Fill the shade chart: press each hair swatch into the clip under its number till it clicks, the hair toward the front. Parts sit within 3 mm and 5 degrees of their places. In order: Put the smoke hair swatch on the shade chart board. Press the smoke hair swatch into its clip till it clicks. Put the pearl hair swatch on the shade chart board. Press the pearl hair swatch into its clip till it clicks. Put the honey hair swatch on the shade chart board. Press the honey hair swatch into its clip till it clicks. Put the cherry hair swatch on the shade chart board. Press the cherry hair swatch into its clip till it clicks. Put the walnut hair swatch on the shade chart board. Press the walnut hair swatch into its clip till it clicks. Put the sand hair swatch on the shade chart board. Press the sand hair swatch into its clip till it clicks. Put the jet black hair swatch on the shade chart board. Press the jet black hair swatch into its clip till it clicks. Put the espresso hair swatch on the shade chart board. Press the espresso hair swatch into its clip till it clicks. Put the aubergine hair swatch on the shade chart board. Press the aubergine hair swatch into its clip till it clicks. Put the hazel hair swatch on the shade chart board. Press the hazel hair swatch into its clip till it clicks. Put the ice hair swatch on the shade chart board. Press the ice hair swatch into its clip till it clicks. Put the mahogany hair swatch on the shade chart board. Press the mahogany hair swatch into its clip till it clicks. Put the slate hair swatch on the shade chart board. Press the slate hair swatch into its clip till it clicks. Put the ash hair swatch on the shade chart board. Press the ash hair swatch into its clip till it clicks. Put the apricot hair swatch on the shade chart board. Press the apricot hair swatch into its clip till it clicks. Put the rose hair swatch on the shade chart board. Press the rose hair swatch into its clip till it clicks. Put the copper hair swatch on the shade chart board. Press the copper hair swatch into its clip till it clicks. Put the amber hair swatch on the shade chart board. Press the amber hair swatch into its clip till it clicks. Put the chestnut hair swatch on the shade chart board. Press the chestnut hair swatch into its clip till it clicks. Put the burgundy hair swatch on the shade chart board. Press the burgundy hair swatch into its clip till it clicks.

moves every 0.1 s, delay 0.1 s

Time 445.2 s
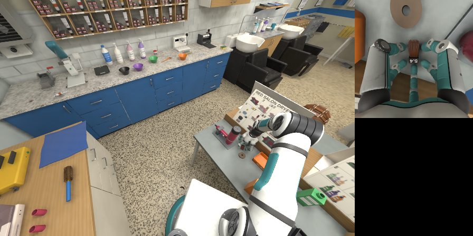C550 R638720365500600500492500600045t500459647i538487646m516521647r486520647l475492647e601582306 E525550

hold
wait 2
Rm496495500l507502500
Rm491488493l514504493
Rl514504493
Rm492489492l513505492
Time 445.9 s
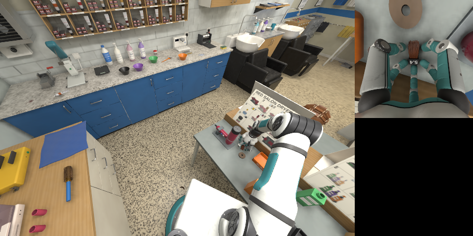C550 R638721365500600500492500600041t500459647i538487646m512517646r486520647l481494646e601583307 E525550

Rm491490492l512506492
Rm490491492l512507492
hold
hold
hold
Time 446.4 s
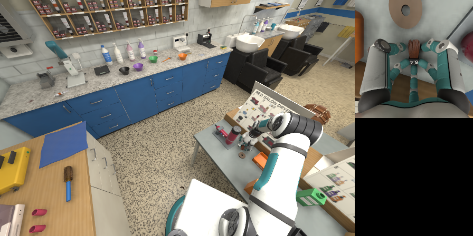C550 R638721365500600500493500600039t500459647i538487646m512513643r486520647l484493643e601583307 E525550

R497494493
R494489485
R488485474500499500500
R482485463
R477485457500499501500
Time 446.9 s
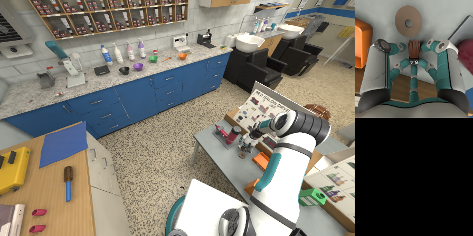C550 R635717359500600500492500600039t500459647i538487646m512513643r486520647l484493643e599576304 E525550

R472487455500498501500
R467490457500498500500
R462493460499498500500
R457495467499497500500
R452497475
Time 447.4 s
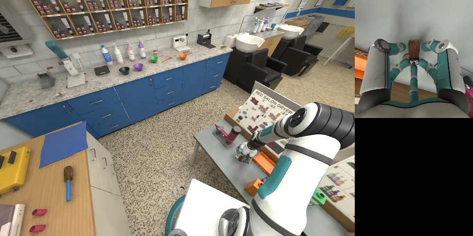C550 R619711337500600500489500599039t500459647i538487646m512513643r486520647l484493643e593559295 E525550

R449498486500497501500
R447496497500497501500
R449492510500497500500
R452489520500497500500
R455487527500497501500
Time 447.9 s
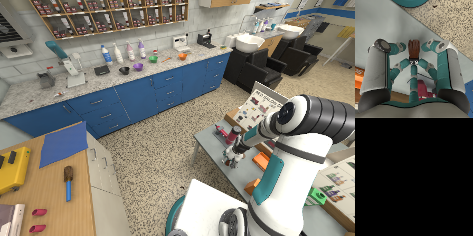C550 R592709332501600500484500599039t500459647i538487646m512513643r486520647l484493643e578553295 E525550

R457486531500497501500
R458488532500497501500
R457490531500497501500
R455493529500497501500
R454495528500497501500
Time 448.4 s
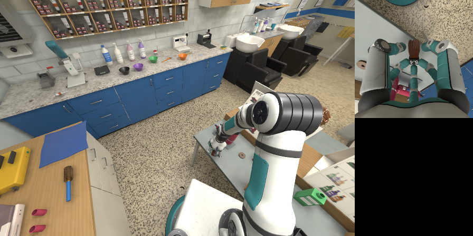C550 R568703348501600500478500598039t500459647i538487646m512513643r486520647l484493643e563552297 E525550

R453496526500497501500
R452498525500497501500
R451499523501498501500
R450500522501498501500
R450501521501497500500
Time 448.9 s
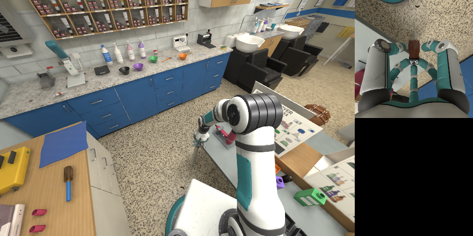C550 R541702362500600499473501596039t500459647i538487646m512513643r486520647l484493643e550557302 E525550

R450502520
R451503519500498501500
R454503518500498501500
R462503514
R472502509
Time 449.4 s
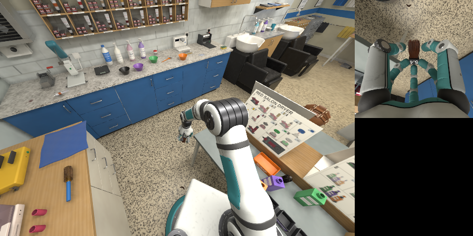C550 R514704373501600499469501595039t500459647i538487646m512513643r486520647l484493643e536566307 E525550

R485500504
hold
hold
hold
B499499500
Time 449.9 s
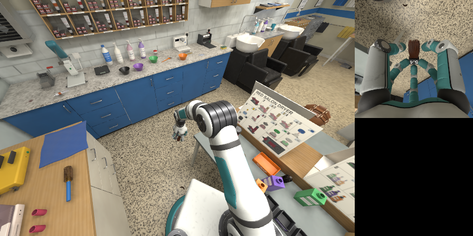C550 R507705376500600500469500595039t500459647i538487646m512513643r486520647l484493643e532570308 E525550

B495496503
B487488508
B477480514
B469472519
B462465524
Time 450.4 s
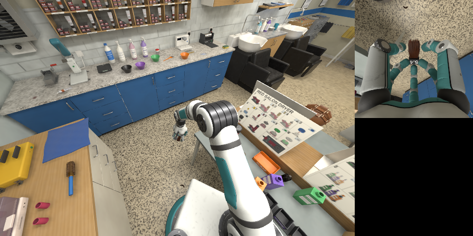C550 R507705374500600499469501595039t500459647i538487646m512513643r486520647l484493643e533569306 E525550

B457460527
B454458529
B454457530
B455458529
B457461527
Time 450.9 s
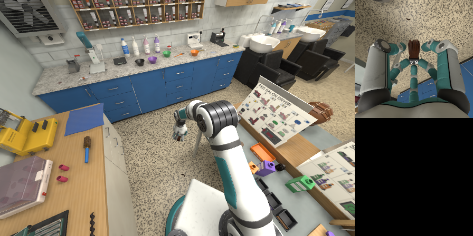C550 R507704376500600500469500595039t500459647i538487646m512513643r486520647l484493643e533569308 E525550

B462466524
B469472520
B477479514
B486487509
B494495504
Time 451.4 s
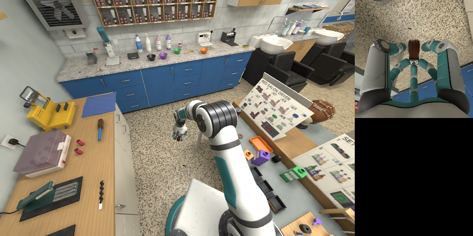C550 R506704376500600500469500595039t500459647i538487646m512513643r486520647l484493643e532570309 E525550

B492496504
B483491509
B471483515
B461477520
B453473523
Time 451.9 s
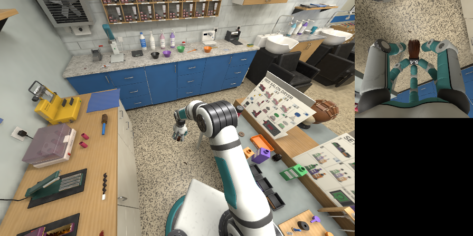C551 R507705374500600499469501595039t500459647i538487646m512513643r486520647l484493643e533569306 E525550

B449470526
B445467527
B444464527
B445464525
B450468524
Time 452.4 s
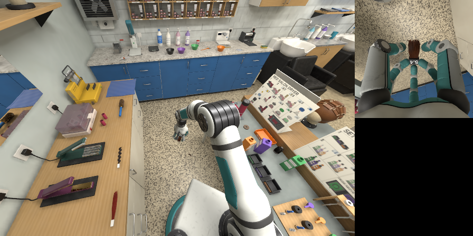C550 R510704375500600500469500595039t500459647i538487646m512513643r486520647l484493643e536568307 E525550

B458476524
B467484520
B478490514
B489495508
B495496505
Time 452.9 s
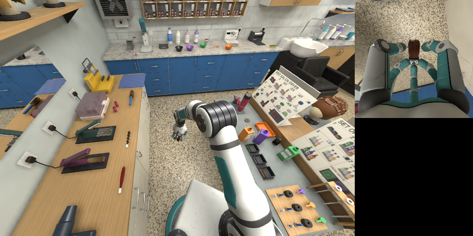C550 R507704376500600500469500595039t500459647i538487646m512513643r486520647l484493643e533570309 E525550

B491491506
B482482512
B471473518
B463465522
B458460525
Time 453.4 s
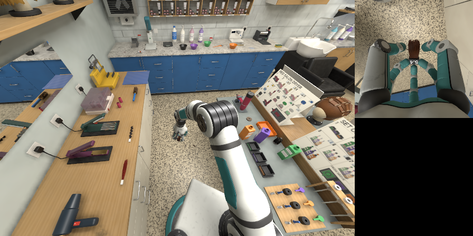C550 R507705374500600499469501595039t500459647i538487646m512513643r486520647l484493643e533569306 E525550

B457457527
B457457527
B460460525
B465466522
B472473518
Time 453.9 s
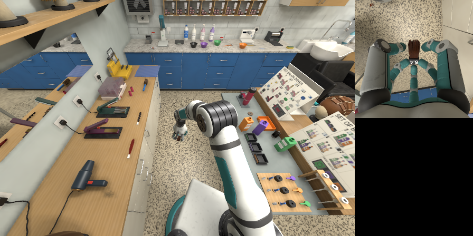C550 R507704376500600500469500595039t500459647i538487646m512513643r486520647l484493643e532570309 E525550

B481482513
B491491506
B495493504
B493486507
B487474513
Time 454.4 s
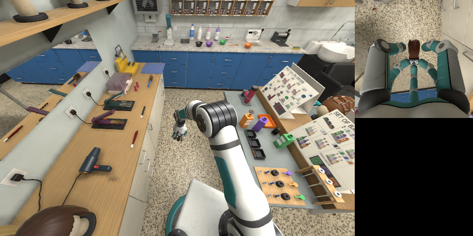C550 R506705376500600500469500595039t500459647i538487646m512513643r486520647l484493643e532570308 E525550

B481462519
B476452524
B474447526
B473446527
B474447527
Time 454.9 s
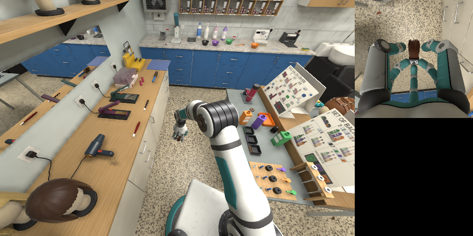C550 R507704375500600500469500595039t500459647i538487646m512513643r486520647l484493643e533569308 E525550

B476450526
B479457522
B483467517
B489478511
B495490505
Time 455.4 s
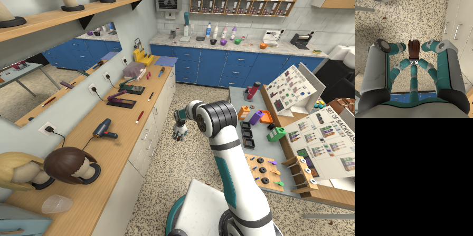C550 R506704376500600500469500595039t500459647i538487646m512513643r486520647l484493643e531570309 E525550

hold
hold
hold
hold
hold
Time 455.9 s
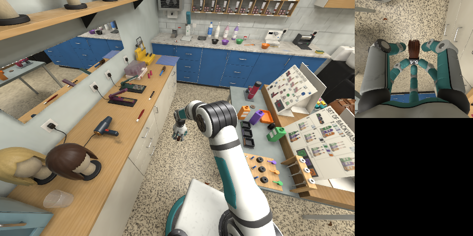C550 R507705376500600500469501595039t500459647i538487646m512513643r486520647l484493643e533570308 E525550

B499494503
B498482509
B496467516
R503497497 B495455521
B494446525
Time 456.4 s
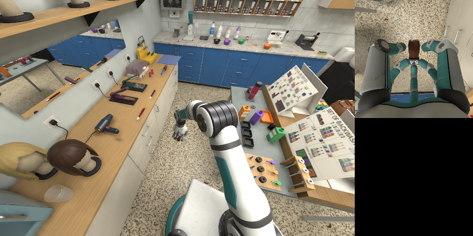C550 R508705375500600499469501595039t500459647i538487646m512513643r486520647l484493643e534569306 E525550

B494441528
B493440529
B494443528
B494449525
B495458521
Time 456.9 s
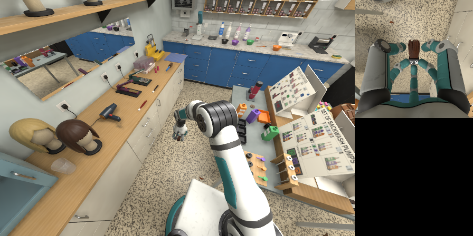C550 R506704376500600500469500595039t500459647i538487646m512513643r486520647l484493643e532570308 E525550

B496469515
B498483508
B499493503
B500490505
B499478510
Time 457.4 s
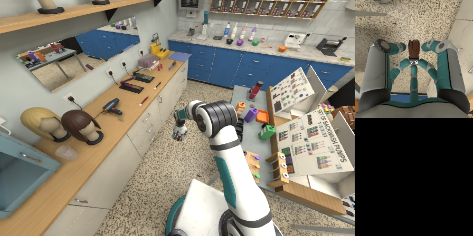C550 R506705376500600500469500595039t500459647i538487646m512513643r486520647l484493643e531570309 E525550

B498465515
B498455519
B498446523
B498440526
B498437528
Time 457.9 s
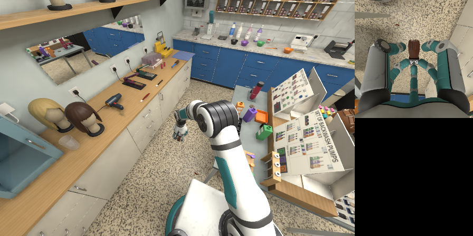C550 R507704376500600500469500595039t500459647i538487646m512513643r486520647l484493643e533569308 E525550

B498436529
B498436529
B498439527
B498445525
B498453521
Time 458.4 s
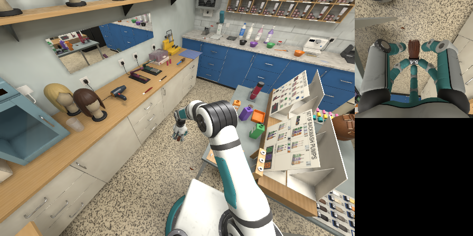C550 R506704376500600500469500595039t500459647i538487646m512513643r486520647l484493643e532570308 E525550

B498462517
B499473512
B500485507
B499493503
B497491505
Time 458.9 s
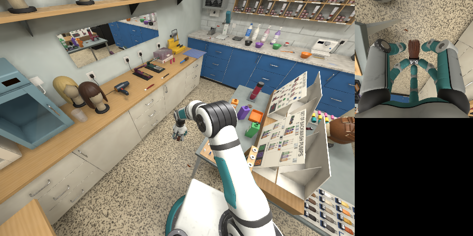C550 R506705376500600500469500595039t500459647i538487646m512513643r486520647l484493643e531570309 E525550

B494480510
B490467516
B487456520
B485448524
B484442528
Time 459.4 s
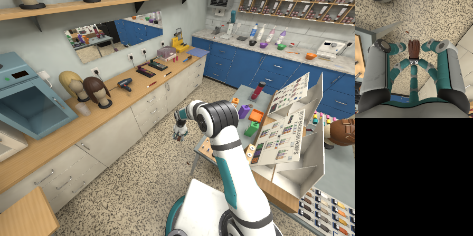C550 R507704375500600500469500595039t500459647i538487646m512513643r486520647l484493643e533569307 E525550

B484439530
B483438530
B483439530
B484442528
B486449525
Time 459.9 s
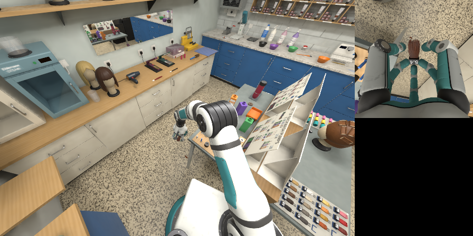C550 R507704376500600500469500595039t500459647i538487646m512513643r486520647l484493643e532570308 E525550

B488457521
B490467516
B493478511
B497490505
hold
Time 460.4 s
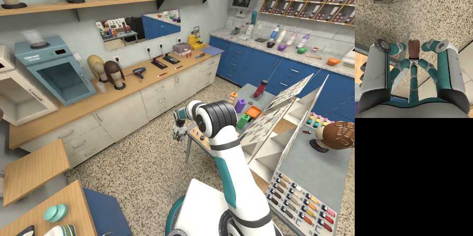C550 R506705376500600500469500595039t500459647i538487646m512513643r486520647l484493643e531570309 E525550

hold
hold
hold
hold
B498497502
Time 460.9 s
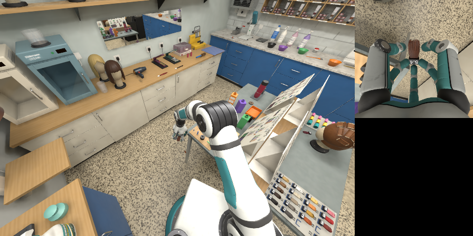C550 R507705376500600500469500595039t500459647i538487646m512513643r486520647l484493643e532570308 E525550

B493490506
B488481510
B483472514
B478464519
B473458523
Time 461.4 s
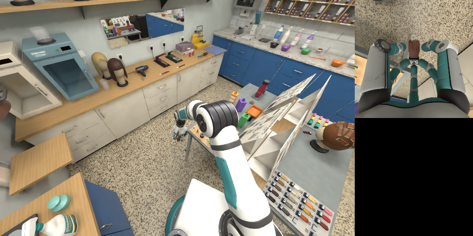C550 R507704375500600500469500595039t500459647i538487646m512513643r486520647l484493643e533569307 E525550

B470453525
B468448527
B466444530
B465442531
R500499499 B465442531
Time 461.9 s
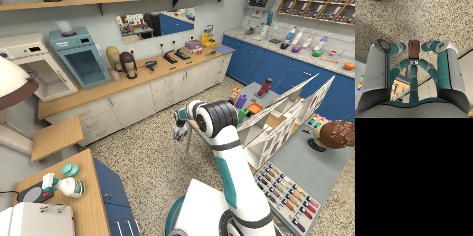C550 R507704375500600500469500595039t500459647i538487646m512513643r486520647l484493643e533569307 E525550

B465443531
B467445529
B469449527
B472454525
B475460522
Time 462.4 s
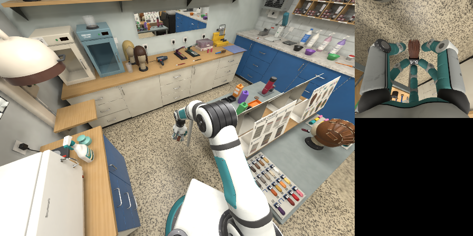C550 R506704376500600500469500595039t500459647i538487646m512513643r486520647l484493643e532570309 E525550

B479467518
B484475513
B489483509
B494492505
B496494503
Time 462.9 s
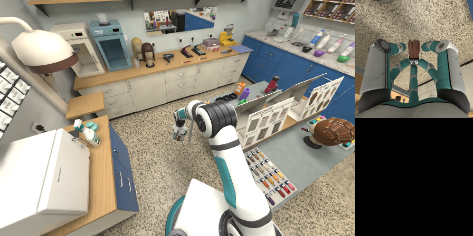C550 R506705376500600500469500595039t500459647i538487646m512513643r486520647l484493643e532570309 E525550

B493487507
B486475514
B480463519
B475454523
B472448527
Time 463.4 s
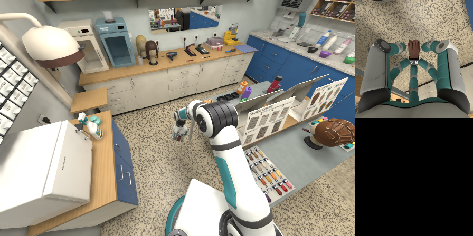C550 R507705375500600500469500595039t500459647i538487646m512513643r486520647l484493643e533569306 E525550

B471446529
B472447528
B474451526
B478458523
B482467518
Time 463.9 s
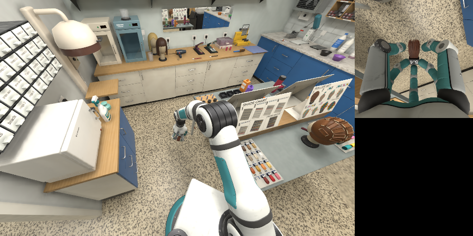C550 R506704376500600500469500595039t500459647i538487646m512513643r486520647l484493643e532570309 E525550

B488479512
B495490506
B498492504
B497483508
B495469514
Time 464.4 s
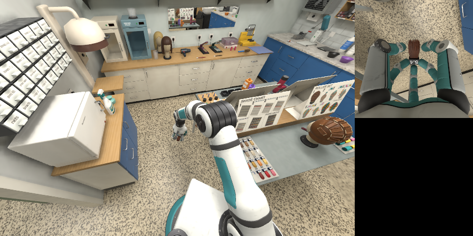C550 R506705376500600500469500595039t500459647i538487646m512513643r486520647l484493643e532570308 E525550

B493456520
B491447524
B490441527
B490440528
B491442527
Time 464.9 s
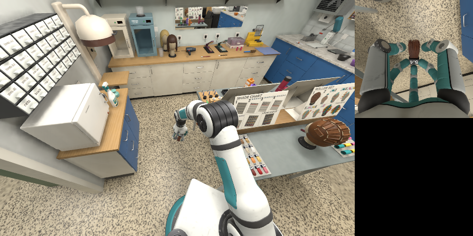C550 R507704376500600500469500595039t500459647i538487646m512513643r486520647l484493643e533569308 E525550

B492447524
B493455521
B494466516
B496480510
B499491504
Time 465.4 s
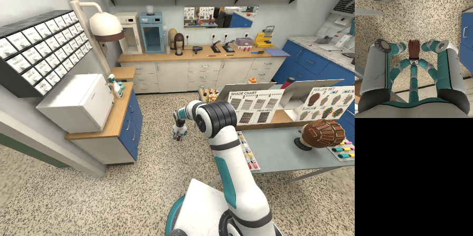C550 R506705376500600500469500595039t500459647i538487646m512513643r486520647l484493643e531570309 E525550

B502491504
B504479510
B506465516
B509453521
B511445525
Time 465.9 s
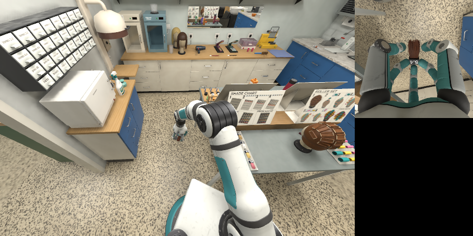C550 R508705375500600499469501595039t500459647i538487646m512513643r486520647l484493643e534569307 E525550

B512440527
B512440528
B511443527
B510449524
B508458519
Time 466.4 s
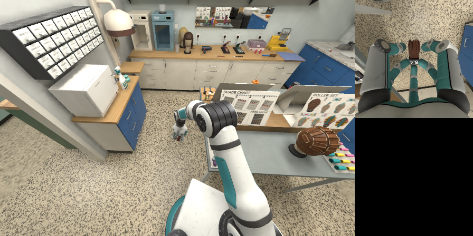C550 R506705376500600500469500595039t500459647i538487646m512513643r486520647l484493643e532570308 E525550

B506469514
B503482508
B502492504
B505490505
B511479511
